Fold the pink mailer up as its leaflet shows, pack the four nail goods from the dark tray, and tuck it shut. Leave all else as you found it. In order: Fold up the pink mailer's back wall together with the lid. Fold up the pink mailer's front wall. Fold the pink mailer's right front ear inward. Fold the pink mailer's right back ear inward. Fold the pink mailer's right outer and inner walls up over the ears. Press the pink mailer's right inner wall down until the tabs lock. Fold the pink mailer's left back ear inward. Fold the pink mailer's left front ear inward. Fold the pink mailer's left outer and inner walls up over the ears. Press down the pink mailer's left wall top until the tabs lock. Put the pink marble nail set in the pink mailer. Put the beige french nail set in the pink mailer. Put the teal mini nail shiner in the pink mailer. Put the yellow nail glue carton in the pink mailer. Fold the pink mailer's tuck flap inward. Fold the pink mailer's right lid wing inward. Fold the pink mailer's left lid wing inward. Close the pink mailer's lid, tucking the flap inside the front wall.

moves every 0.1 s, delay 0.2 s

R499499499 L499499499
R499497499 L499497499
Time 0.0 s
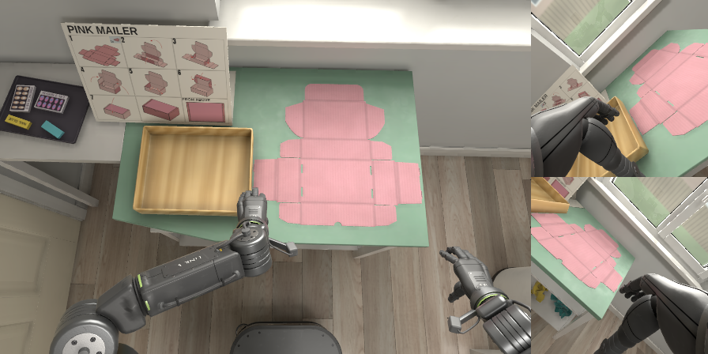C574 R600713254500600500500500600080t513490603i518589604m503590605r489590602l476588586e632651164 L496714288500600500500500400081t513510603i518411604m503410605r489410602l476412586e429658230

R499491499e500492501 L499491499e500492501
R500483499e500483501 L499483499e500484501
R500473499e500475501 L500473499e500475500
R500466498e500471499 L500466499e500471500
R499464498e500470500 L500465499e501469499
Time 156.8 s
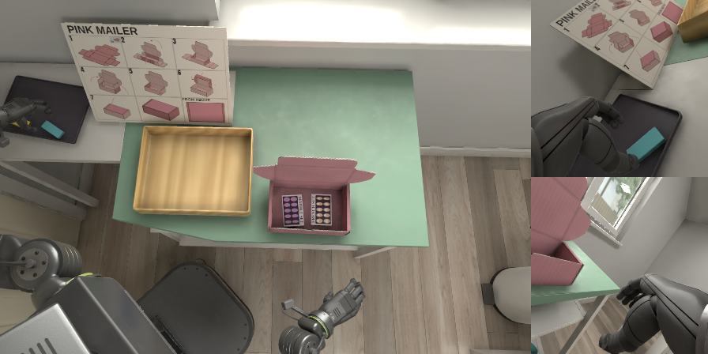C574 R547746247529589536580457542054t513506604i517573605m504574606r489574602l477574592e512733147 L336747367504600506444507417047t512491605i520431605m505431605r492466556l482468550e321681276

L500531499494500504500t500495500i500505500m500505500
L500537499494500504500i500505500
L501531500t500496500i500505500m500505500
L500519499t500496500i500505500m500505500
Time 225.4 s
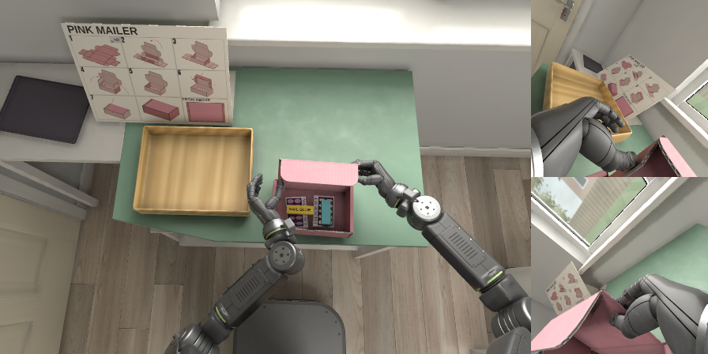C574 R552724318401514510513520597000t512532603i518544605m505546603r490548601l477550591e626695228 L502724312532523592595488470040t513487605i518435606m503435605r489434602l476432592e456723214

L504500518499562493500t499507499e406448537
L509498517500565492500e409424561
Rt506532481r500496498l501499500 L509499515499565492500e429413573
L506500514498562493500t500502500e459422571
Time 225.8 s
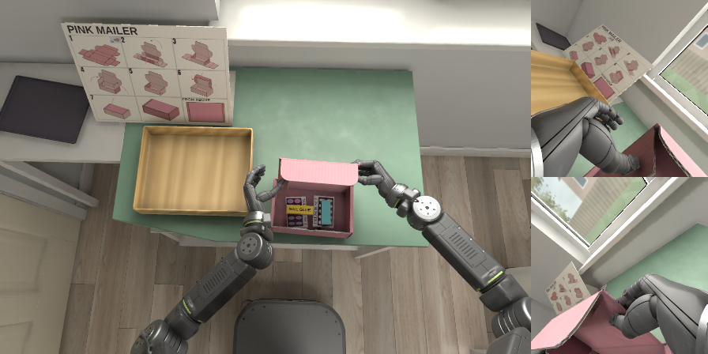C574 R552724318401514510513520597000t513532603i518544605m505546603r490548601l477550591e626695228 L505725317576522561565482426051t512493604i518430606m503430605r489431602l477428592e431712223

L502501512497557494500t501499500e491447558
R500499498 L500501507497542497500t501498501e505470540
Lt501497501
Lt501496501
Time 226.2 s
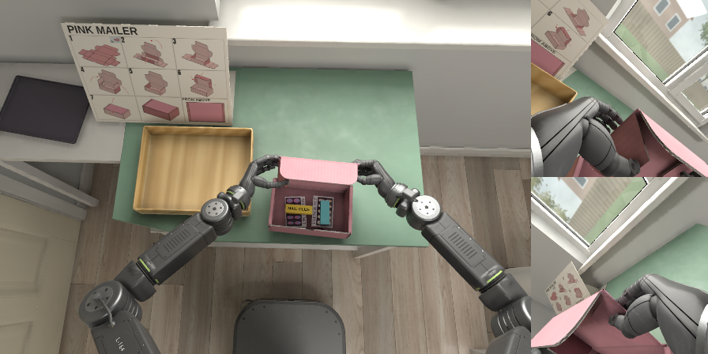C574 R552724318402514510513520597000t513532603i518544605m505546603r490547600l478549591e626695228 L510725320599513503506480402053t512496604i518430606m503430605r489431602l477428592e423693242

L500500499499504501500t501496500
L500499499t500496500
Lt500496500
hold
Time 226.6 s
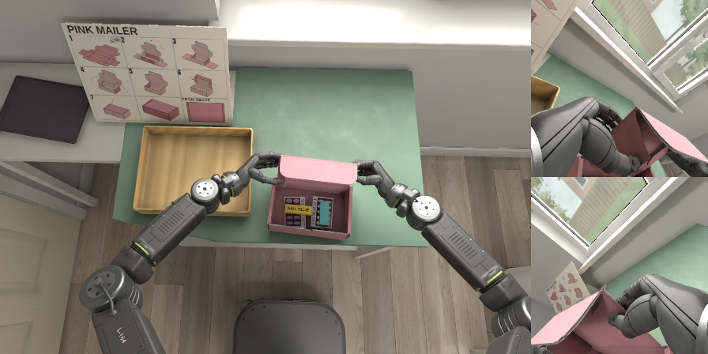C574 R552724318401514510513520597000t513532603i518544605m505545603r490547600l478549591e626695228 L510725320598513488491478403050t513493605i518430606m503430605r489431602l477428592e424691245

Lt499496500i500502500m500503500r500503500l500503500
L504499501497503500500t499495500i500504500m500505500r500505500l500505500
L506499502494505501500r500505500l500505500e508495512
L508499503494504501500t499500500i500505500m500505500r500505500l500505500e509497511
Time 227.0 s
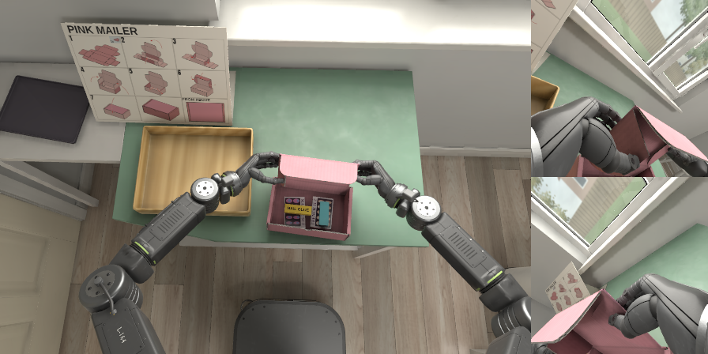C574 R552724318401514510513520597000t513532603i518544605m505545603r490547600l478549591e626695228 L510725320598514487491477403047t513491605i518431606m503432605r489432602l477430592e424691245

L508500503i500505500m500505500r501500500l500505500
L507499502498499501500i500506500m500505500l500505500
L506499502t501500500i500506500m500505500r500498500l501500500
L505499502500497501500i500506500m500505500e505504501
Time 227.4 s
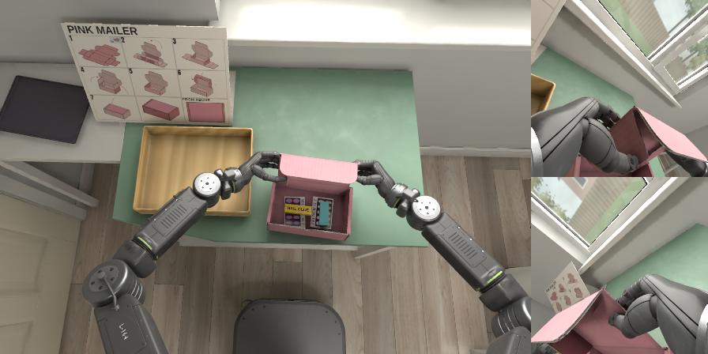C574 R552724318401514510513520597000t513532603i518544605m505545603r490546600l478549591e626695228 L512725321598513482487472405042t512492605i517437606m503438605r490435602l476436592e426690247

L505500502i500507500m500505500
L504500502i500507500m500499500l500499500
Rt504533481l499499500 L503499503i500507500
L502499503500499500500t501498500i500502499m500501500r500501500e505505501
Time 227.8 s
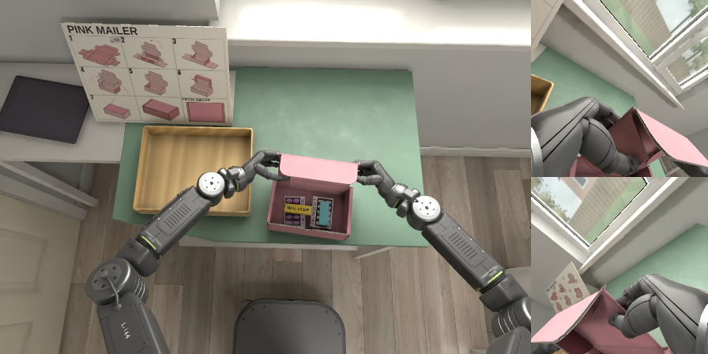C574 R552724318401514510513520597000t513532603i518544605m505545603r490547600l478549591e626695227 L513725322598514485489472405036t511493605i517445606m503443605r489434602l477436592e427691248

L501499503t502490499i500504498m500504499e505506500
Lt502489499e504506499
L500499499i500505499m500504499r500501500
Lt501492500i500507499m501504500r500502500
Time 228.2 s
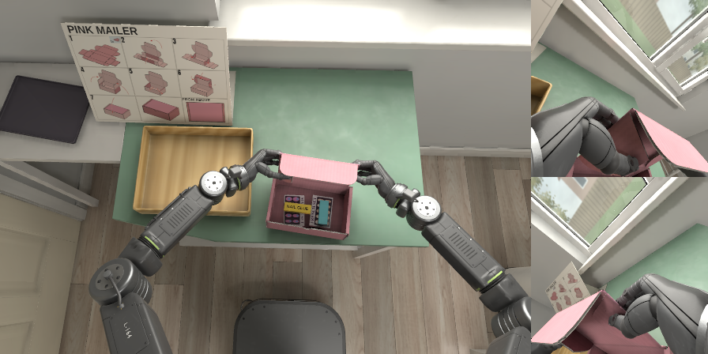C574 R552724318401514510513520597000t513532603i518544605m505545603r490547600l477548591e626695228 L514725323598514485490472405032t512490604i518448605m503444605r489435602l477435592e428693248

Lt501492499i500508498
Rt505533480i498479488l500499500 Lt501490499i499509498m500505499
Lt501489498i499508498m500505499r500502499
Lt500489498i499509498r500502499
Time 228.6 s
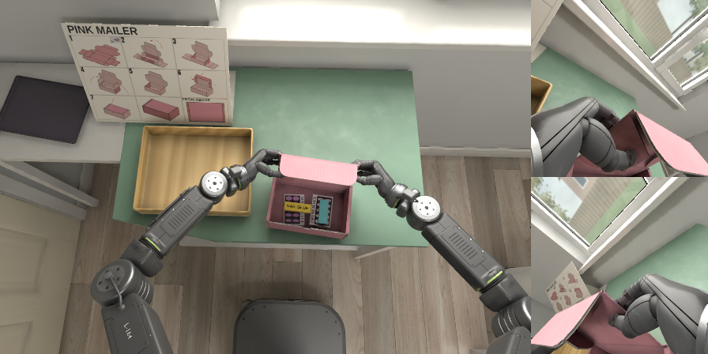C574 R552724318401514510513520597000t513532604i518544604m505545603r490547600l477548591e626695228 L514725323598514486490472405022t512484604i518451605m504448605r489436602l477435592e428693247

Lt500488498i500509497m500505499
Lt500489498i500510497m500505499r500501500
Lt501488497i500510496m500505499r500501500l500501500
Ri498480489l501498499 Lt501488497i499511496m500505499
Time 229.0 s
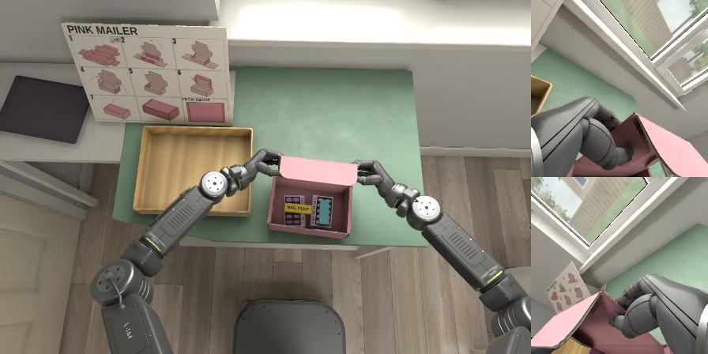C574 R552724318401514510512520597000t513532603i518544604m505545603r490547600l477548592e626695228 L514725323598514486490472405010t512477603i517456605m503453604r489438601l477435592e428693247

L499498498t500488497i499510497m500505499r500502500
Lt500488496i499511496
Lt501485495i499512495m501506498l500501500
Lt501483494i498513494m501506498r500502500
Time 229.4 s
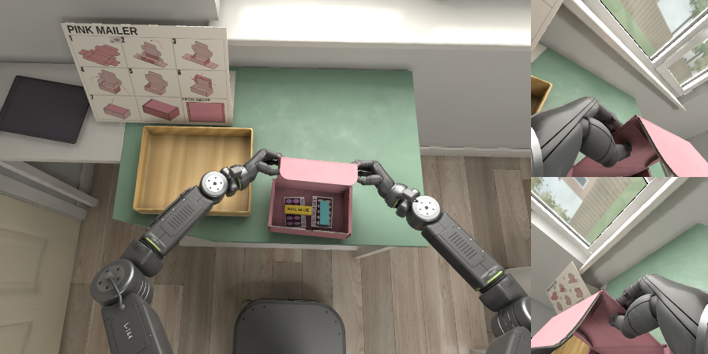C574 R552724318401514510512520597000t513532603i518544605m505545603r490547600l478547591e626695228 L514725323598514486490472405003t512474603i518460605m503457604r489440602l477436592e428693247

Lt502482494i500514494
Lt502480493i500515493m500506498r500502500l500501500
L500499499t502477492m500508497r500502500
R500499498t502518492i499489495m499493496r500498499l500499500 L500499497t501488497i499507497m500503499r500501500
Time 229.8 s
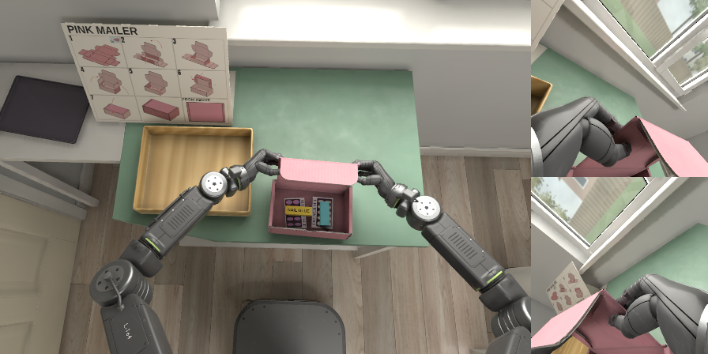C574 R552724318401514510512520597000t513532603i518544605m505545603r490547600l478548591e626695228 L514725323598514486490472405002t512474603i518461604m504458604r489442602l477437592e428693247

R499499496t500499500i500499500m500499500r500500501l500499500 L500498493t500500499i500499501m500499500r500499500l500499500
R499498495i500501500m500501500r500501500l500501500 L499498491t500501499m500498499r500497500l500498500
R499498495t500499500i500502500m501502500r500502500l500502500 L499498492t500501500i501498501m500498500r500497500l500497500
R499499496t501500500i500503500m501503500r500503499l500502500 L500499494t501501500i501497501m500497500r500496500l500497500
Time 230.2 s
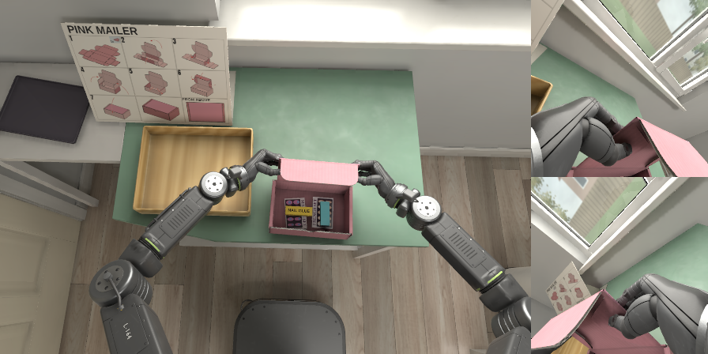C574 R552724318401514510513520597003t512529604i517544605m504546603r490548601l477548591e627695227 L514725322598514486490472405004t511476604i517461605m504458605r489442602l477437592e427692247

R500499496t501499499i500504500m501503500r500503500l500502500 L500499495t501501500i500497501m500497500l500497500
R500499496t501493500i500511500m500509501r500509501l500507500 L500499495t501507500i500487500m500489500r500491500l500492500
R501499495t501486500i500516500m499515501r500515502l500511500 L498499495t502514500i500474498m500483500r500487500l500489499
R502499494t501479500i500519501m499519502r500519501l500519500 L497499495t503522500i500465496m500481500r500484500l500486497
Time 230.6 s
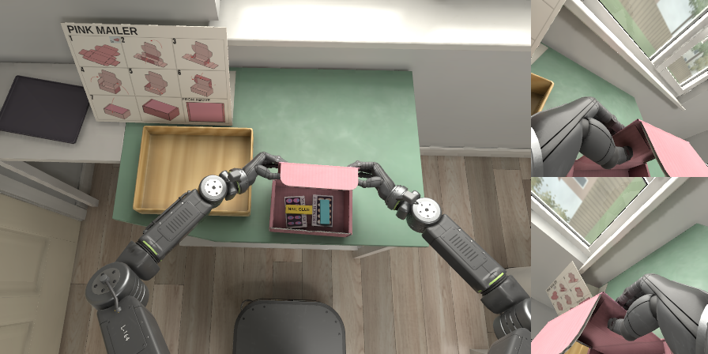C574 R552724317402514510513520597009t512527604i517548605m505549603r490551600l477552592e627694227 L514725321598514486490472405012t511479604i518457606m504453605r489438602l477433592e426692246

R503499494t501478499i500515501m499516501r500515501l501518499 L496499495t503522499i500477498m500483500r500487500
R504499495t501482498i500509500m499508500r500507500l501509499 L495499495t502517498i500493500m499490500r500494500
R505499495t500497500m499503500l500503500 L494500496t501510498i500503502r500499500l500499500
R506499496t499505501 L493500497t500499500r500503500l500502501
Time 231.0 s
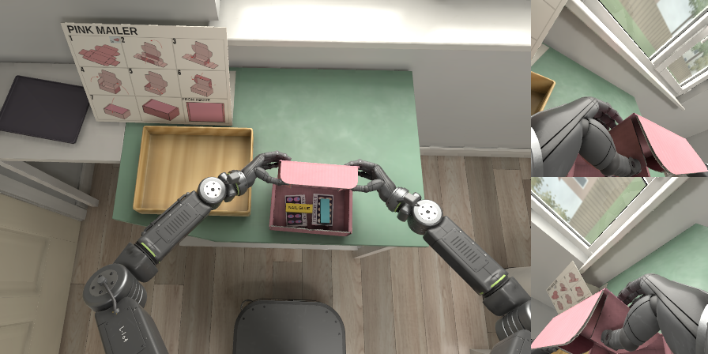C574 R552724315402514510513520597052t513504604i517568606m504569605r490571602l478572592e628694225 L513724319598514486490472405062t514503604i518425603m504432605r489421602l477418589e425692245

R508500497t499508501l499500500e499504494 L491500499t499492502i500502501r500504500l500503501
R511500498t500505501e499505493 L489500501t499491502r500505500l500504502
R515500499e499506492 L485500502i500501500r500504500l500504501
R520500500 L481500503r500504500l500504501
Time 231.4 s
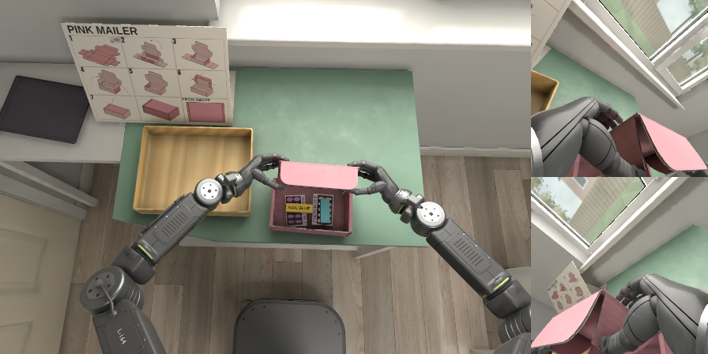C574 R554724314402514510513520597051t512506604i517570605m503571605r490571602l477573592e629695223 L511725319598514486490472405062t513503604i518429605m503429605r489423602l477421590e424692244

R526500500 L474500504t500498500r500503500l500504501
R526495501499496495500 L469499504501495502500l500503501
R521487501496489486500 L464495502504487505500t500497500
R515479503494482476500 L461493498507479508500t500497500
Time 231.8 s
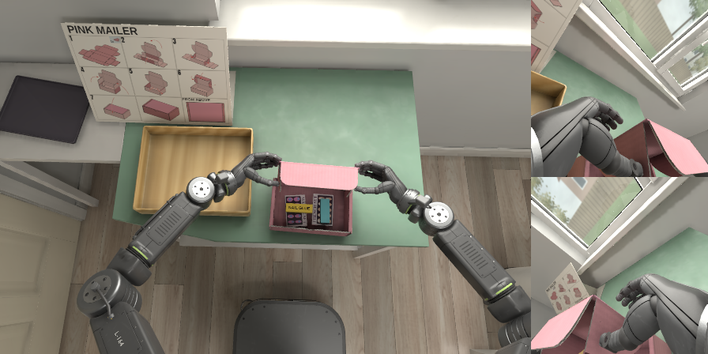C574 R561724314402514510513520597050t513508605i517570605m503571605r490571602l477573591e630695221 L504725320598514486490471405057t513499605i518429605m503429605r489428602l477426591e422692242

R510476503492478470500 L459492495509474510500t500496500
R507476503491477467500 L457492486512473511500t500495500
R504476503491477466500 L455493475514475511500
R493470503496484466500 L455495463514478512500
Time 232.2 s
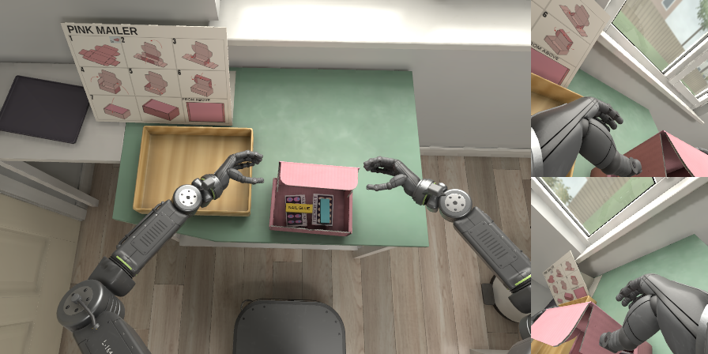C574 R565719315407536491500525597050t513508605i517571605m503571605r490571602l477573591e635678231 L492724321597523508513478403053t513495605i518429605m503429605r489428602l477427592e411685235

R476458502504494467500 L458496455513482516500
R456455502513504468500 L462496450511486520500
R439462502520510470500 L467496447508490525500
R427475502523513471500 L475497455504494524500
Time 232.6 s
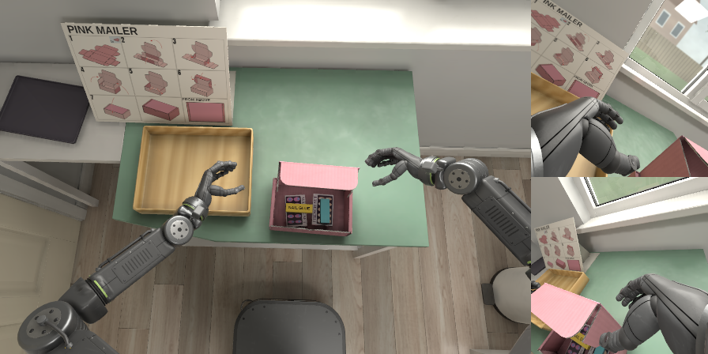C574 R562711315428565475495530595050t513508605i517571605m503571605r490571602l477573591e634665240 L478723312588534534538496407050t513492605i518429605m503429605r489428602l477427592e401676224

R420486503525513472500 L485498470
R430492503522512478500
R453495502516508486500
hold
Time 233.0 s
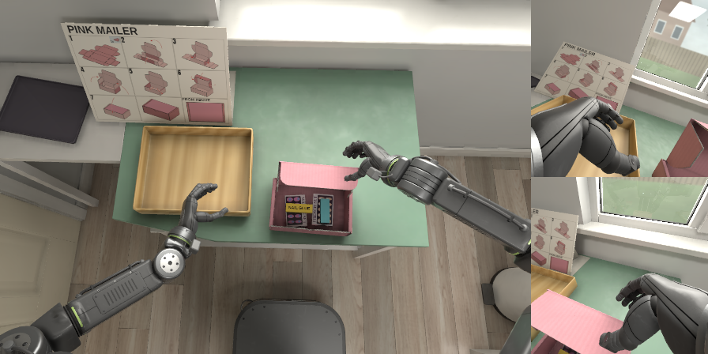C574 R542705317452588500513508599050t513508605i517571605m503571605r490571602l477573591e621661254 L470722299575550543544510411050t513492605i518429605m503429605r489428602l477427592e397669217

hold
R499499498
hold
hold
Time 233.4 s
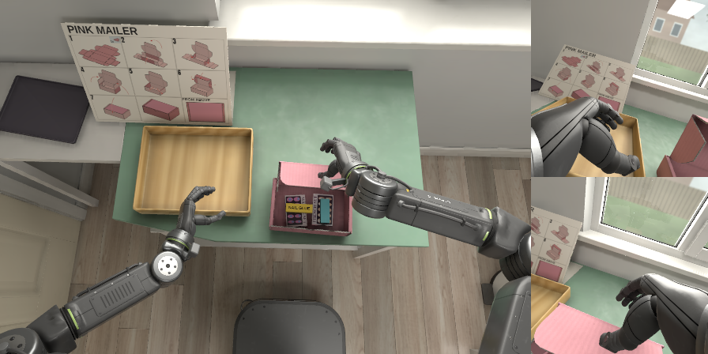C574 R533704318460591511518496598050t513508605i517571605m503571605r490571602l477573591e616662258 L469722299575551542543511411050t513492605i518429605m503429605r489428602l477427592e397668217

hold
hold
L501500499
hold
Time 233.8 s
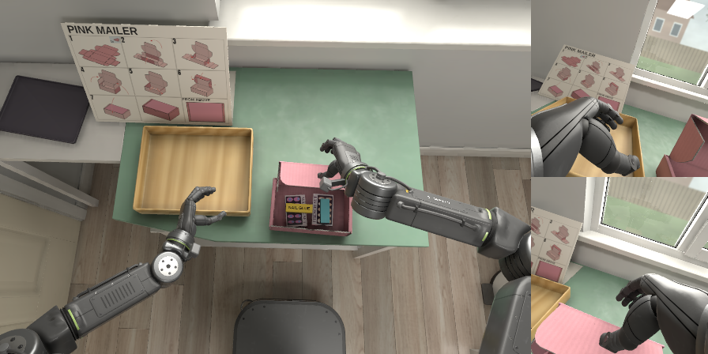C574 R533704318460591511518496598050t513508605i517571605m503571605r490571602l477573591e616662258 L469722299575551542543511410050t513492605i518429605m503429605r489428602l477427592e397668217

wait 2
R499512492504498500500t500502500i500497500m500497500r500497500l500496500
R498524484507495500500t500504500i500495500m500495500r500495500l500494500e505515493
R497532477508493500500i500495500m500495500r500495500l500494500e507520490
R497532473507492500500t500504500i500495500m500495500r500495500e508519489 L501499499
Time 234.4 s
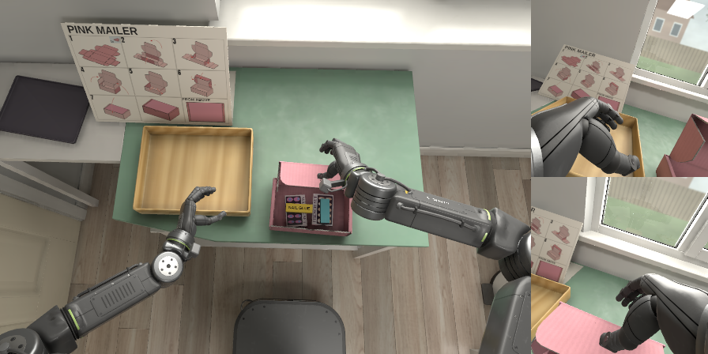C574 R533706317460591513517493598046t513509605i517568605m503568605r490569602l477569591e616664257 L469723299575551542543511410050t513492605i518429605m503429605r489428602l477427592e397668217

R497527470508492499500t500504500
R497523468511493498500t500501500i500499500m500499500
R496520467515493497500t500510498i500495499m500497499
R496521466517493496500t500518496i500490498m500495498r500494500l500494500
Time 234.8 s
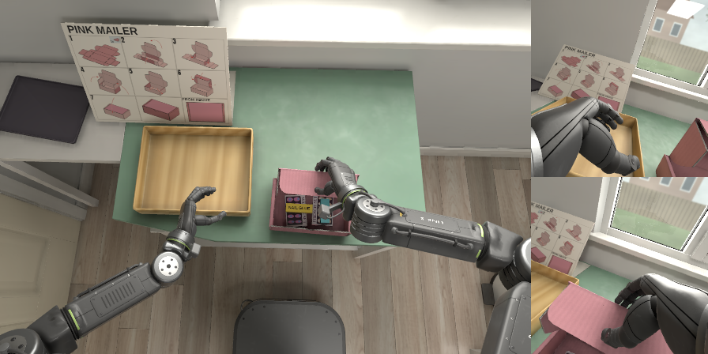C574 R532715309460590518508484598038t514514605i517564605m503564605r490564602l477566591e619670253 L469723299575551542543511410050t513492605i518429605m503429605r489428602l477427592e397668217

R496523467518492495500t501521495i500488498m500494498
R496525469517493495500t500511498i500493499m500497500e501526486
R496528473517493494500t499503500i500495500m500497501l500495500e498526487
R496528477516494495500t498498501i500498501m500499501e496525488
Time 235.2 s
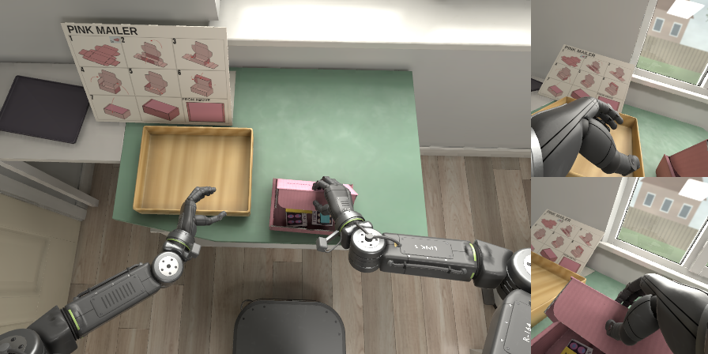C574 R530721299462587531500466594021t515525603i517558604m503560604r490559602l477561591e620678248 L470722298575551542543511410050t513492605i518429605m503429605r489428602l477427592e397668217

R497521484512496496500t498499500i500497500m500497500r500499500l500495500
Rt499499500i500498500
Rt499499500m500498500l500497500
Rt499499500i500499500
